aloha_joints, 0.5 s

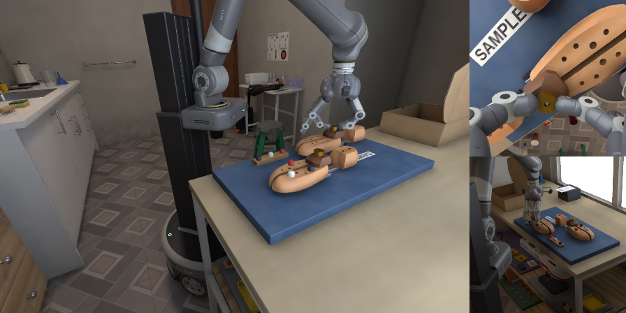R joints 8 19 -2 111 -15 59 149, 544 -85 91, 0 0 -100, -100 -7 0, 19, tips 0 -23 157, 30 99 175, 0 19 160, -30 96 176. Torso joints 652. Base. Camera 498 -854 343, -34 83 -43, 93 36 -5
[0.148, 0.338, -0.032, 1.930, -0.259, 1.026, 2.608, 0.13, 0.000, -0.023, 0.157, 0.030, 0.099, 0.175, 0.000, 0.019, 0.160, -0.030, 0.096, 0.176, 0.652, 0.000, 0.000, 0.000]

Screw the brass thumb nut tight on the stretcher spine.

[0.148, 0.337, -0.032, 1.931, -0.259, 1.026, 2.609, 0.24, 0.000, -0.032, 0.158, 0.030, 0.110, 0.169, 0.000, 0.029, 0.160, -0.030, 0.108, 0.170, 0.652, 0.000, 0.000, 0.000]
